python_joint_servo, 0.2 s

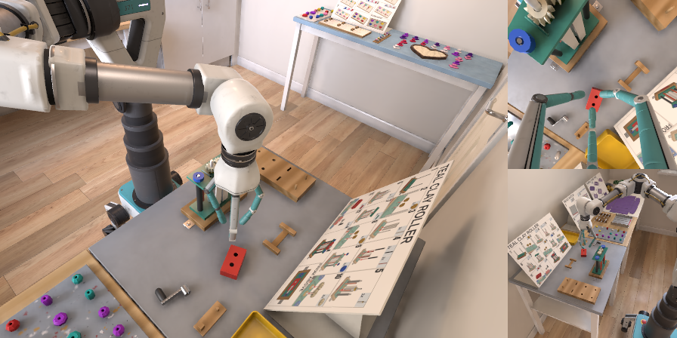R joints 109 39 -109 105 99 -78 52, 600 -160 104, -1 1 -100, 98 18 -1, 34, tips 0 -24 199, 20 12 199, -20 12 199. Torso joints 307. Base. Camera 835 -450 637, -41 60 -69, 76 64 10
arm.servo_j([1.903, 0.685, -1.906, 1.829, 1.731, -1.361, 0.910])
arm.gripper.move(0.034)
arm.move_thumb(0.000, -0.024, 0.199)
arm.move_index(0.020, 0.012, 0.199)
arm.move_middle(-0.020, 0.012, 0.199)
torso.move(0.307)
base.move(0.000, 0.000, 0.000)

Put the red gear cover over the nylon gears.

arm.servo_j([1.822, 0.652, -1.935, 1.705, 1.680, -1.300, 0.647])
arm.move_index(0.020, 0.011, 0.200)
arm.move_middle(-0.020, 0.011, 0.200)
